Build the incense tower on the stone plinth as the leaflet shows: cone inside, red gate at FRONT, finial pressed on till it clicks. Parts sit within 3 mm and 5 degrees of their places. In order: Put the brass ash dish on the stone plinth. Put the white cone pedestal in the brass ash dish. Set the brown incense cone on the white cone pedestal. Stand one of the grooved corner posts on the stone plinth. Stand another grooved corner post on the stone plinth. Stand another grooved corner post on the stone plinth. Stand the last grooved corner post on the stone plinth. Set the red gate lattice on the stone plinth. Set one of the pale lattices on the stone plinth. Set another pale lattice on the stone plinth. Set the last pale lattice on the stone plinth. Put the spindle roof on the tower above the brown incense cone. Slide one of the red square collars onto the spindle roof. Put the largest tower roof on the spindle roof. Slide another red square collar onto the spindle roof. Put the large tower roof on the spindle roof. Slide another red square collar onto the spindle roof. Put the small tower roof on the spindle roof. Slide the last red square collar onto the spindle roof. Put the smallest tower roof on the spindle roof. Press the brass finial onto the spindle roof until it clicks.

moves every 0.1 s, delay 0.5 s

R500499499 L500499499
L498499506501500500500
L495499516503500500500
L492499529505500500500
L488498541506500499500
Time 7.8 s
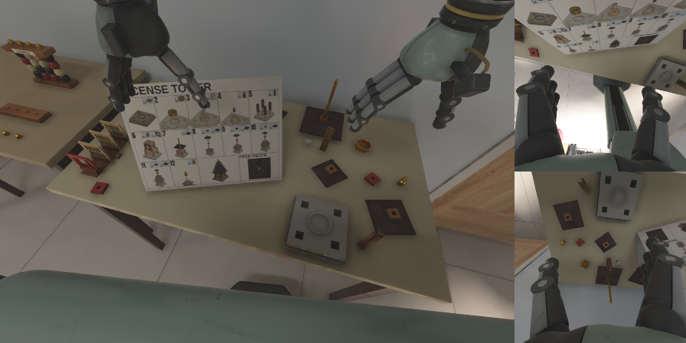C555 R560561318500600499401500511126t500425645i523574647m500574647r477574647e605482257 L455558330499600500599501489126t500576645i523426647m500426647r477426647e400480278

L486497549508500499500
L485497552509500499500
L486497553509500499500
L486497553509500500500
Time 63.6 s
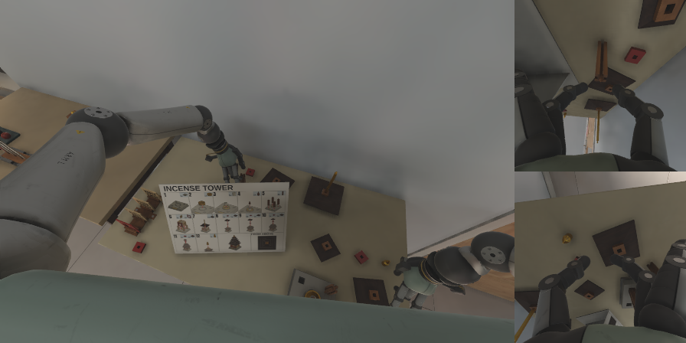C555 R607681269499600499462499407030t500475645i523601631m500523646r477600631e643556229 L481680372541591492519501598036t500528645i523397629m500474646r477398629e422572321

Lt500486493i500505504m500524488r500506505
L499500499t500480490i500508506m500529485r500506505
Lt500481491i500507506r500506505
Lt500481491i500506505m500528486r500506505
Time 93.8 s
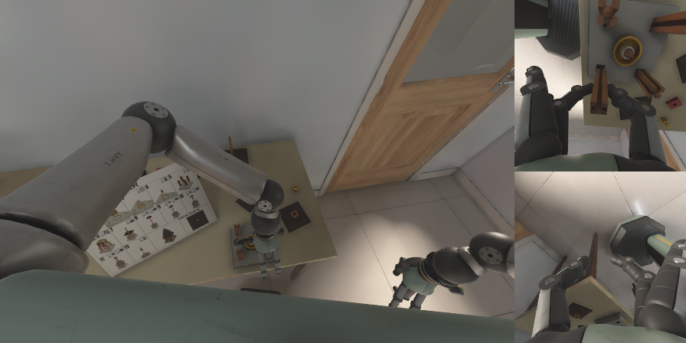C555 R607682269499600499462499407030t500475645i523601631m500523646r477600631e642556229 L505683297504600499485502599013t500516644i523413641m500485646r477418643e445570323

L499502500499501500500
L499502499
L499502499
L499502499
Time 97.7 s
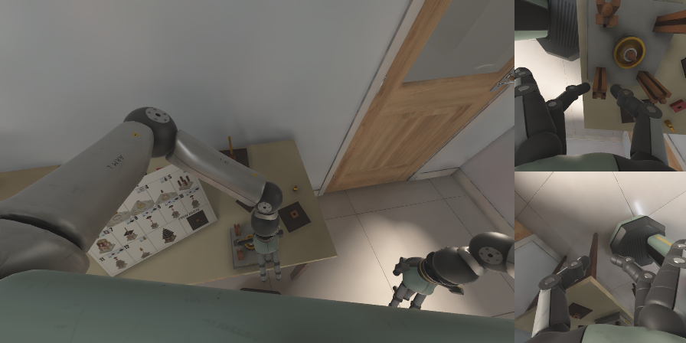C555 R607682269499600499462499407030t500475645i523601631m500523646r477600631e642556229 L504684297503600498485502599030t500525645i523402633m500477647r477399630e445572323

L437498492e442490493
L437498492e439491487
L439498491499500500500e430501476
L438498491i500496496e423505464
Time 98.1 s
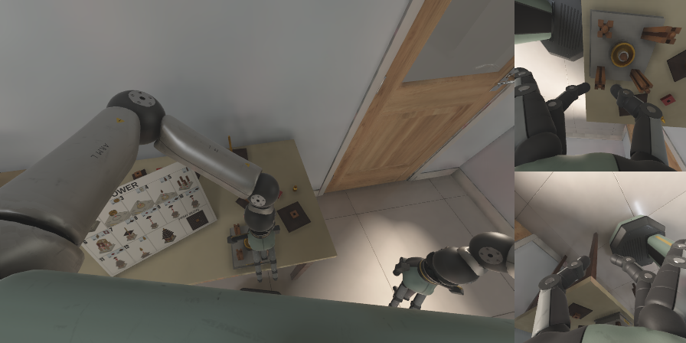C555 R606682269499600499462499407030t500475645i523601631m500523646r477600631e642556229 L498674296503600498486502599031t500525645i523401633m500477647r477398629e438564325

L436499492e425502454
L437499492500499501500e431495450
L437499491499499501500e438493442
L439499492e442496431
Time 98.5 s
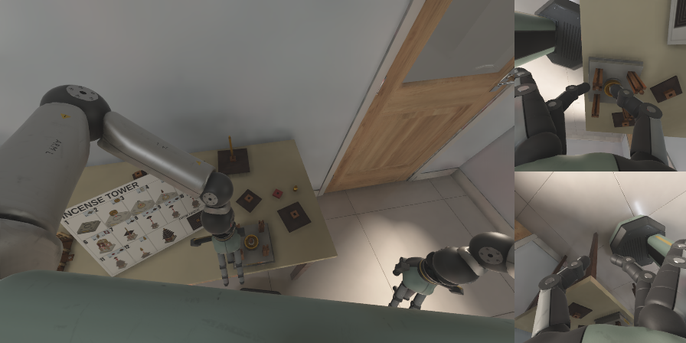C555 R607682269499600499462499407030t500475645i523601631m500523646r477600631e643556229 L473672293503600498486503599031t500525645i523401632m500477647r477397629e414561322

L437499492e449495423
L437498492e462487428
L437498492
L438498492499500500500
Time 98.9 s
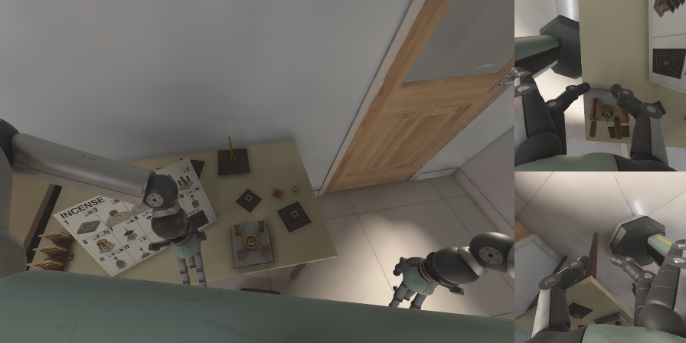C555 R607682269499600499462499407030t500475645i523601631m500523646r477600631e643556229 L446671290503600497485504599031t500525645i523401632m500477647r477397629e381561303

L438499492
L438498493
L438498492500500501500
L438498491e500492463
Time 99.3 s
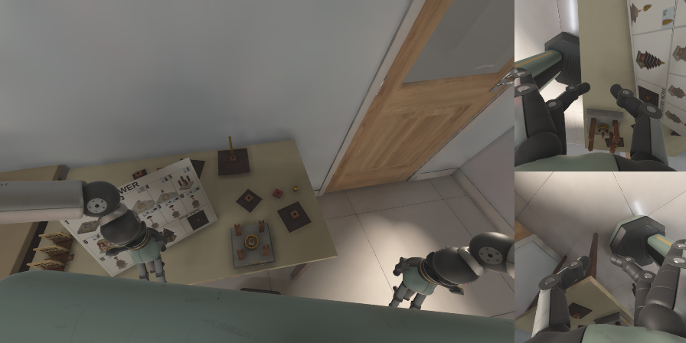C555 R607682269499600499462499407030t500475645i523601631m500523646r477600631e643556230 L419671287502600495485505599031t500525645i523401632m500477647r477397629e359557272

L438499492e502495470
L438498493e502496478
L438498492499499501500e500497487
L438498492e501498494
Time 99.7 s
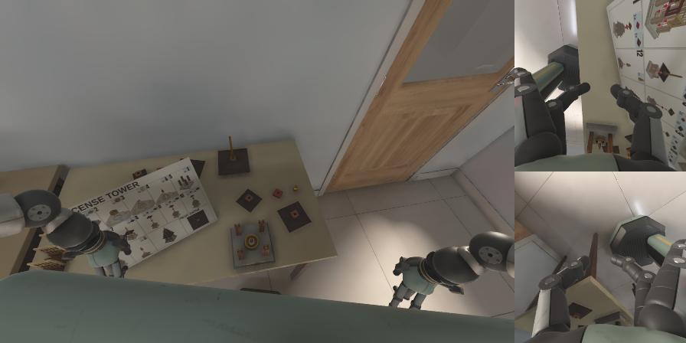C555 R607682269499600499462499407030t500475645i523601631m500523646r477600631e643556230 L392670285502600494485506599031t500525645i523401632m500477647r477397629e352551247

L438498492e501499498
L438498492e500500503
L440499492e498502509
L439498491499500501500e498503517
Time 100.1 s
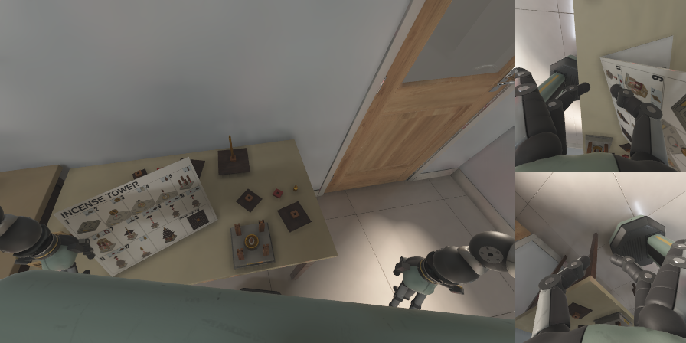C555 R607681269499600499462499407030t500475645i523601631m500523646r477600631e643556230 L365669282502600493484507599031t500525645i523401632m500477647r477397629e352548233

L446507492e499506526
L461524495
L477531497
L491527498
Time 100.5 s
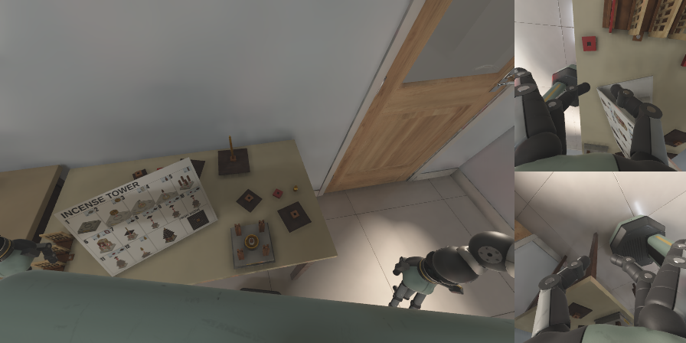C555 R607682269499600499462499407030t500475645i523601631m500523646r477600631e643556230 L338669279502600492484508598031t500525645i523401632m500477647r477397629e353548232

L499519498
L501508498
hold
hold
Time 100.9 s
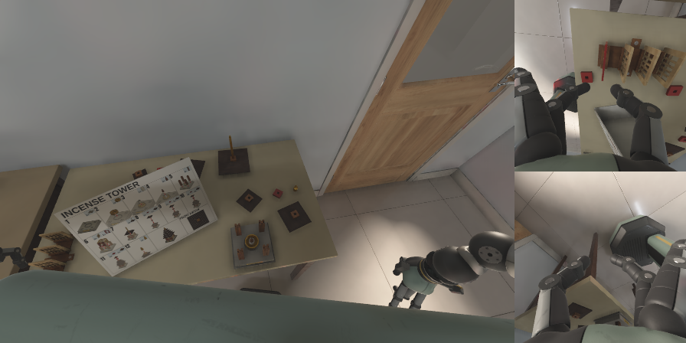C555 R607681269499600499462499407030t500475645i523601631m500523646r477600631e643556230 L315674276502600491483509598031t500525645i523401632m500477647r477397629e353550243

L501499499
hold
hold
L502499500
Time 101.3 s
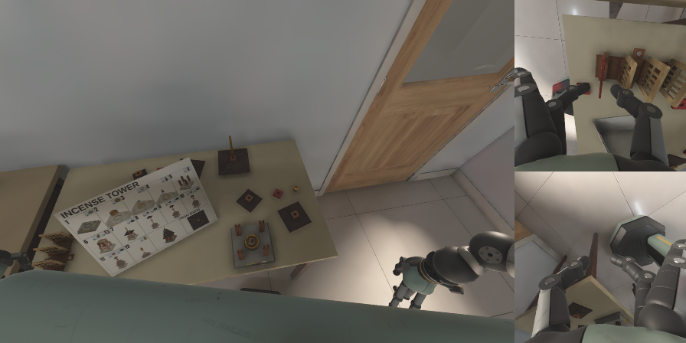C555 R607681269499600499462499407030t500475645i523601631m500523646r477600631e643556230 L313683275501600491483509598031t500525645i523401632m500477647r477397629e353554251

hold
L501499499
hold
hold
